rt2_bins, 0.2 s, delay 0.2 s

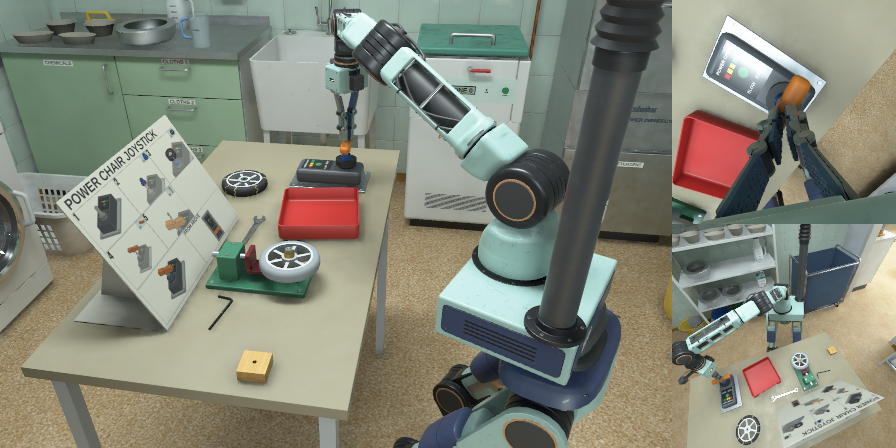R 599 -303 146, 1 1 -100, -31 -95 -1, 6. Base. Camera -188 846 712, 50 -69 -52, -82 -58 -2

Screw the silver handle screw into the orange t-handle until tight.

0 128 128 129 128 128 128 255 128 128 128
